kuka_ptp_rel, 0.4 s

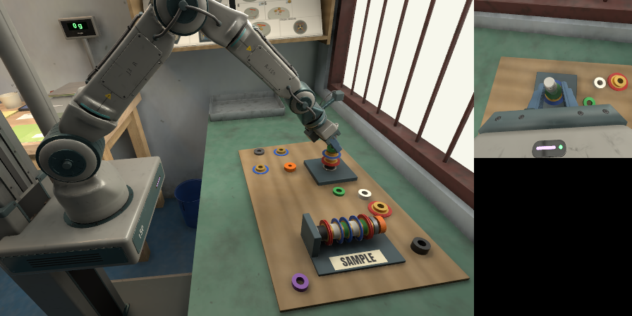R joints -15 43 -2 93 12 7 -12, 731 166 114, 59 15 -80, 24 -97 0, 32. Torso joints 512. Base. Camera 414 -495 521, 1 84 -54, 100 -6 -7

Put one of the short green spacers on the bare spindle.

PTP_REL {A1 0.08, A2 0.65, A3 0.17, A4 -0.12, A5 -0.01, A6 -0.51, A7 -0.02}
GRIP(1.5)
